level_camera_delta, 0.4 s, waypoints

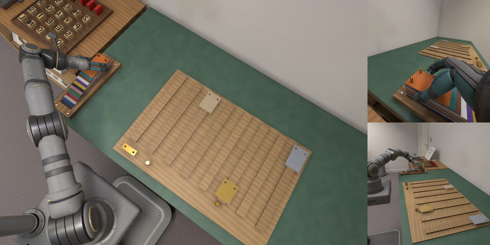R -312 783 532, 40 74 54, 87 -11 -49, 65, tips 12 0 105, 18 77 106, 4 79 106. Base. Camera 1702, 4 94 34, 100 -4 0

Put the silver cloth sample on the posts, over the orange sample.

R516468496500500500501t500499500i500501500m500499500
